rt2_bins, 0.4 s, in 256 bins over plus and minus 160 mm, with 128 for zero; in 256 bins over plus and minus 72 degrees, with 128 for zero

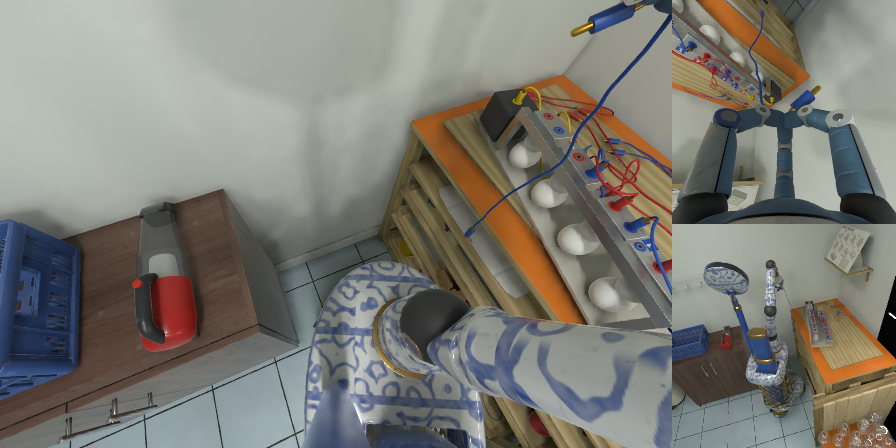R 283 -96 1336, 38 -8 -92, 75 62 25, 0, tips 0 -6 134, 5 4 133, -7 5 135. Base. Head 3 63. Camera 3 154 1448, 45 2 -89, 5 -100 0

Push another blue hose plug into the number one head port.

0 128 128 157 128 128 128 255 128 128 128 128 128 128 128 128 128 128 128 128 128 128
